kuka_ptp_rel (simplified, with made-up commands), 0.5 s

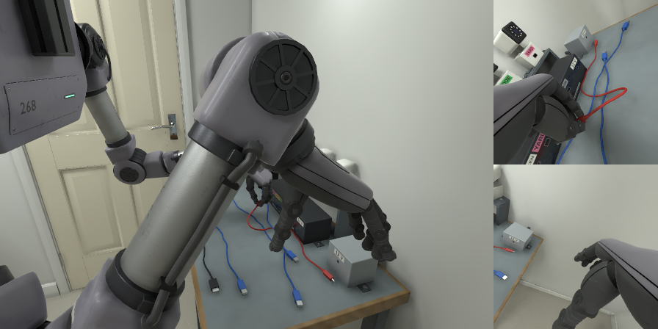R joints 25 23 123 -156 108 -167, 489 -225 296, 0 0 -100, 100 0 0, 96, tips 15 -12 123, 26 105 124, 5 106 125, -16 106 122, -40 102 103. L joints 4 13 105 32 -74 -33, 493 281 65, 5 3 -100, -81 58 -2, 5, tips 15 -36 124, 21 -56 126, 5 -56 125, -12 -43 56, -28 -40 50. Torso joints 726. Base. Camera 359 -495 514, 11 92 -37, 99 -12 0

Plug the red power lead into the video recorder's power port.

L: PTP_REL {A1 6.42, A2 -7.77, A3 -5.01, A4 2.91, A5 -10.25, A6 -18.76}
L: GRIP(0.0)
